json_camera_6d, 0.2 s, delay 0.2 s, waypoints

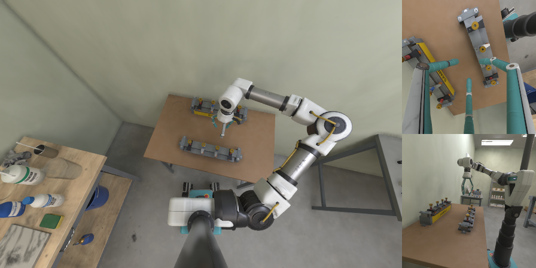R 122 -27 873, 0 41 91, -91 38 -17, 60, tips 0 -36 200, 31 18 200, -32 19 200. Base. Camera 1031, 0 -41 -91
{"arm": {"position": [0.122, -0.027, 0.873], "rotation": [0.413, 0.828, -0.378, -0.911, 0.378, -0.168], "gripper": 0.060, "thumb": [0.000, -0.036, 0.200], "index": [0.031, 0.018, 0.200], "middle": [-0.032, 0.019, 0.200]}, "base": [0.000, 0.000, 0.000]}

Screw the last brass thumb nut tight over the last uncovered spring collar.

{"done": true}
